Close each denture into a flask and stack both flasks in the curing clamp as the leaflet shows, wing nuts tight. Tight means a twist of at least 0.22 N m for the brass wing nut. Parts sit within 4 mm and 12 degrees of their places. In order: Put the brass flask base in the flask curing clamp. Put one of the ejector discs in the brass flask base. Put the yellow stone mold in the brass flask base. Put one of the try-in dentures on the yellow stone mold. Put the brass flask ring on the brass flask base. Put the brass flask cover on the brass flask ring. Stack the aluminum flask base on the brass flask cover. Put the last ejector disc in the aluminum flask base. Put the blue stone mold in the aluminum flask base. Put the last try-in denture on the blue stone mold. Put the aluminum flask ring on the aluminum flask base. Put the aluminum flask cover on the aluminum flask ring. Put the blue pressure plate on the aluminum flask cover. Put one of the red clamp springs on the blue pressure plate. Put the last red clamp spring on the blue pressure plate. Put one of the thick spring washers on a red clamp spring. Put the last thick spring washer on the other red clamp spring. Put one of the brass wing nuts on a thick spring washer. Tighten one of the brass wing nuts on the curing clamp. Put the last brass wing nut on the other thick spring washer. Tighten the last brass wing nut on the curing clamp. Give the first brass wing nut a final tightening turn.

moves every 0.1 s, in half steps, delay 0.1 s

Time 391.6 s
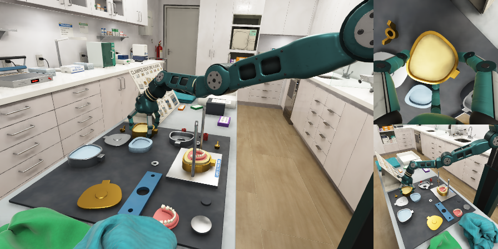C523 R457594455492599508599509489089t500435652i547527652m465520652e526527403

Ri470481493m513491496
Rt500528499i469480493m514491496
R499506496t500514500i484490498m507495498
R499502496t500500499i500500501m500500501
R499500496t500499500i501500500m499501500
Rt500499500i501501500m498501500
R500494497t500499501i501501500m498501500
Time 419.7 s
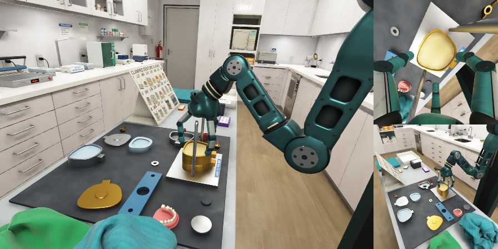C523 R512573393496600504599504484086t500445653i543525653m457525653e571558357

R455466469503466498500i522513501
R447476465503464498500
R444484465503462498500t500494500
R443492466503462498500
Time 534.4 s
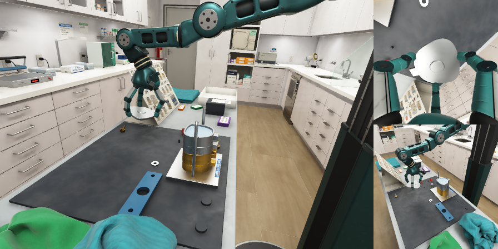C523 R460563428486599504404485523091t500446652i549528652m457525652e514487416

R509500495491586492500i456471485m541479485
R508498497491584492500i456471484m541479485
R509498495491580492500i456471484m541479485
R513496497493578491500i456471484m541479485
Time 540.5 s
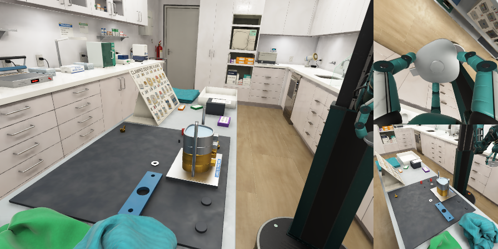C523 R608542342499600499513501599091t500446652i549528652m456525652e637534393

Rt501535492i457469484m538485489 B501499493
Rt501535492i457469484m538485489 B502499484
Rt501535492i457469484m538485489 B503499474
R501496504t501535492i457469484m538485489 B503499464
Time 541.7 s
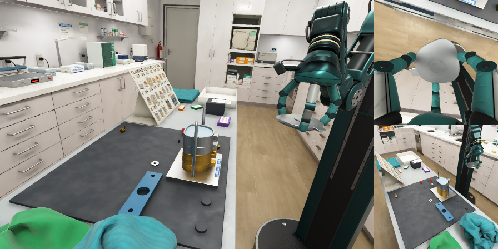C523 R571543372499600499550501587091t500446652i549528652m456525652e621534407

Rt501535492i457469484m537486489 B507499416
Rt501535492i457469484m537486490 B507499416
Rt501535492i457469484m537486490 B507499418
Rt501535492i457469484m537487490 B506499421
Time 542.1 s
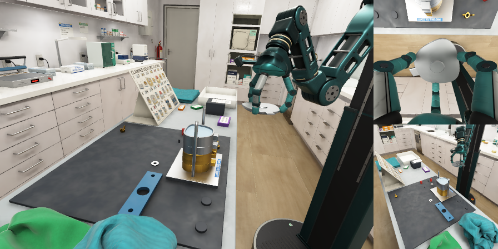C523 R555543397499600499570501572091t500446652i549528652m456525652e612534419

Rt501535492i457469484m537487490 B506499425
Rt501535492i457469484m537487490 B506499429
Rt501535492i457469484m537487490 B505499435
Rt501535492i457469484m537487490 B504499442
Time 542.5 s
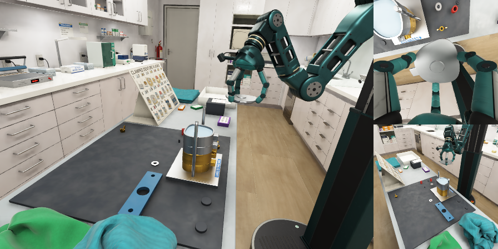C523 R547543422499600499583501555091t500446652i549528652m456525652e607534432

R502498499t501535492i457469484m537487490 B504499450
Rt501535492i457469484m537487490 B503499458
Rt501535492i457469484m537487490 B502499467
R500498497t501535492i458469484m537487490 B501499477
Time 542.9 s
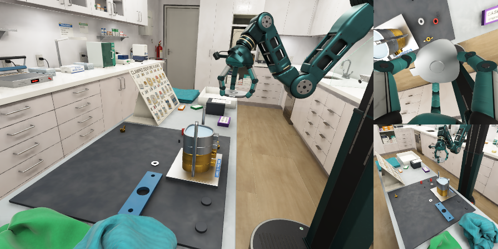C523 R544543439499600500590501543091t500446652i549528652m456525652e605534441

Rt501535492i458469484m537487490 B501499487
R500498497500498500500t501535492i458468484m537487490
Rt501535492i458468484m537488490
Rt501535492i458468484m536488490
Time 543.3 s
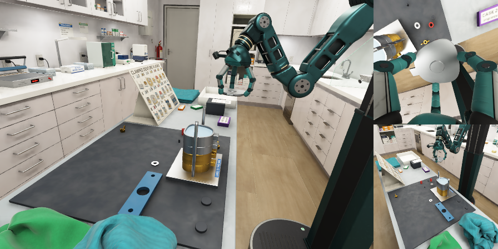C523 R544543442499600500591501541091t500446652i549528652m456525652e605534443

Rt501535492i458468484m536488490
Rt501535492i458468484m536488490
Rt501535492i458468484m536488490
Rt501535492i458468484m536488490
Rt501535492i458468484m536488490
Rt501535492i458468484m536488490
Rt501534492i458468484m536488490
Rt501534492i458468484m536488490 B500500500
R500498500500496500500t501534492i458468484m536489490
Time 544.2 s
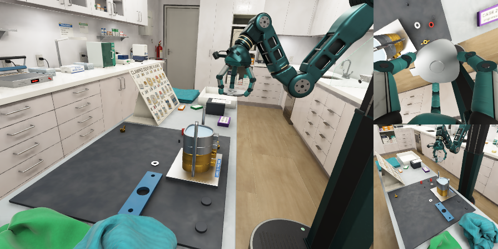C523 R544543442499600500591501541091t500446652i549528652m456525652e605534443

R499496498500490500500t501535492i458468484m536489491
R496496495500482500500t501535492i458468484m536489491
R493494491500474500500t501534492i458468484m536489491
R488494484502468499500t501534492i458468484m536489490
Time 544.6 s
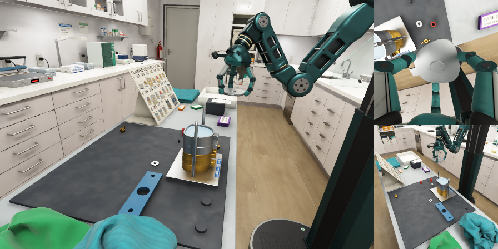C523 R544543442499600499587501549091t500446652i549528652m456525652e604534444

R483492478502464499500t501534492i458468484m536489490
R481492472500462500500t501534492i458468484m536489491
R478492469500462500500t501534492i458468484m536489491
R475494469500464500500t501534492i458468484m536489491
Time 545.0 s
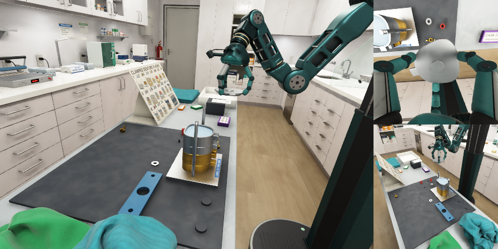C523 R540541437500600500571500570091t500446652i549528652m456525652e599531444

R473494465500464500500t501534492i458468484m536489491
R473494463500464500500t501534492i458468484m536489491
R472492461499464498500t501534492i458468484m536489491
R469492461499464498500t501534492i458468484m536489491
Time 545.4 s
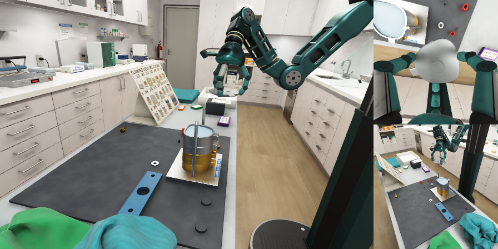C523 R534541429500600501550499586091t500446652i549528652m456525652e593527441

R468494459500464500500t501534492i458468483m536490490
R465496456498464501500t501534492i458467484m536490491
R464494454498464501500t501534492i458467484m536490491
R466496453498462501500t501534492i458467484m536490491
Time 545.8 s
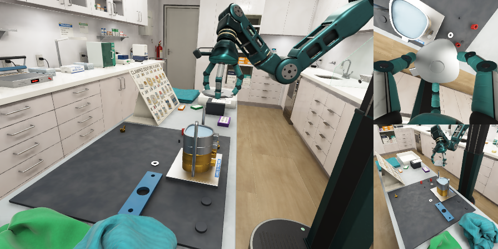C523 R527540420501600500526500597091t500446652i549528652m456525652e586521438

R466496453500462503500t501534492i458467484m536490491
R465498456501464502500t501534492i458467484m536490491
R465498456500464500500t501534492i458467484m536490491
R469502458500464500500t501534492i458467484m536490491
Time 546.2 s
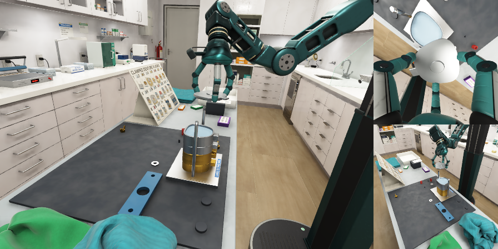C523 R520540411500600501499499600091t500446652i549528652m456525652e579514433

R471504459501464502500t501534492i458467484m537490491
R473510463503464500500t501534492i458467484m537490491
R477514464503464500500t501534492i458467484m537490491
R483520472500468500500t501534492i458467484m537490491
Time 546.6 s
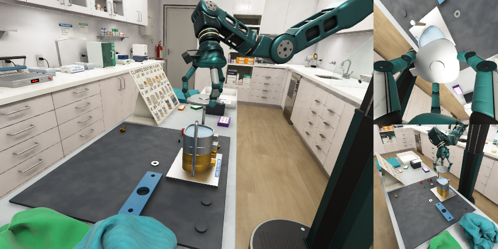C523 R514542402501600502473498596091t500446652i549528652m456525652e572504428

R488526479500472500500t501534492i458467484m537491491
R495536487498476501500t501534492i458467483m537491490
R498544491496478501500t501534492i458467483m537491490
R500542497496484501500t501534492i459467484m537491491
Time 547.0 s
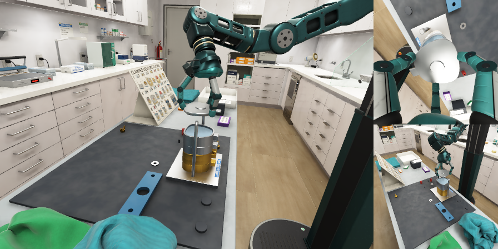C523 R512548398500600502454498589091t500446652i549528652m456525652e568496424

R501528502497490500500t501534492i459467484m537491491
R501514502t501534492i458467484m537491491
Rt501534492i458467483m537491490
R502500499498500501500t501534492i458467483m537491490
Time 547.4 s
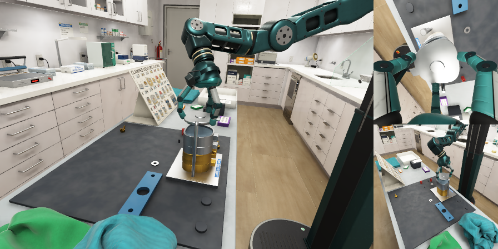C523 R512554398501600500448500586091t500446652i549528652m456525652e567494424

Rt501534492i459467483m537491490
R501498502t501534492i459467484m537491491
Rt501534492i459467484m537491491
Rt501534492i458467483m537491490
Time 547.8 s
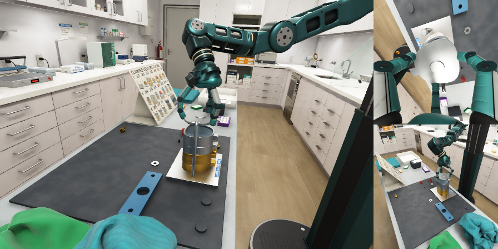C523 R512554398500600500448500586091t500446652i549528652m456525652e568495425

R500506500t501534492i458466483m537492490e499506498
R500520500t501534492i459467483m537492490e499520498
R500530500t501534492i459467484m537492491e499532498
R500528500t501534492i459467484m537492491e500532500
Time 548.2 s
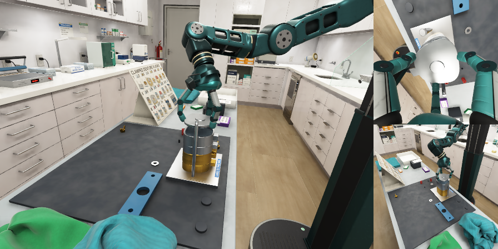C523 R512557398500600500448500586091t500446652i549528652m456525652e568497425

R500516500t501534492i459466483m537492490e500520500
Rt501534492i458466483m537492490
Rt501534492i459466483m537492490
Rt501534492i459466483m537492490
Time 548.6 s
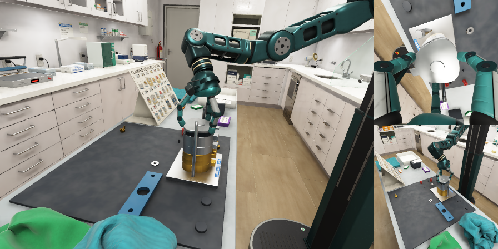C523 R512561398500600500448500586091t500446652i549528652m456525652e568502425

Rt501534492i459466483m537492490
Rt501534492i459466483m537492490
R503500500t501534492i459466483m537492490
R504504499t501534492i459466483m537492490
R504508499501500502500t501534492i459466483m537493490
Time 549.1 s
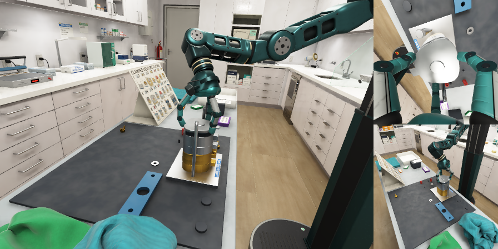C523 R512561398500600500448500586091t500446652i549528652m456525652e568502425

R503508500t501534492i459466483m537493490
R501508502t501534492i459466483m537493490
R500508500t501534492i459466483m537493490
R500508500t501534492i459466483m537493490
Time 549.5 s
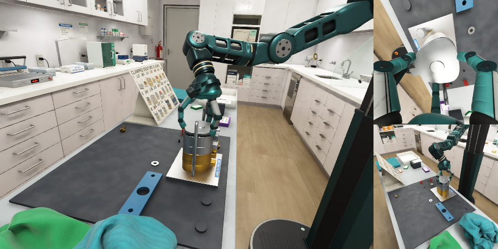C523 R513562398500600500448500586091t500446652i549528652m456525652e569503425

R500508500t501534492i459466483m537493490
R501510502i459466484m537493491
R501508502i459466484m537493491
R503506500i459466484m537493491
